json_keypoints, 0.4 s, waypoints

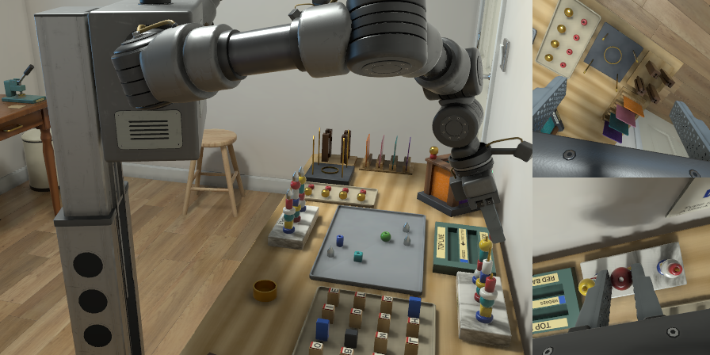R 645 -323 161, 38 -14 -91, -34 -94 0, 22. L 447 380 334, 0 0 -100, 0 100 0, 110. Camera 200 -1146 592, 6 93 -36, 100 -6 0
{"right": {"points": [599.2, -306.0, 270.7, 652.2, -302.6, 161.1, 637.9, -342.6, 161.1]}, "left": {"points": [447.3, 379.9, 453.5, 447.4, 444.9, 333.5, 447.3, 314.9, 333.6]}}

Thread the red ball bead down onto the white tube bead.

{"right": {"points": [612.1, -319.4, 270.9, 664.2, -319.2, 161.2, 651.1, -354.4, 161.4]}, "left": {"points": [447.0, 380.0, 453.7, 447.2, 444.9, 333.7, 447.0, 314.9, 333.7]}}
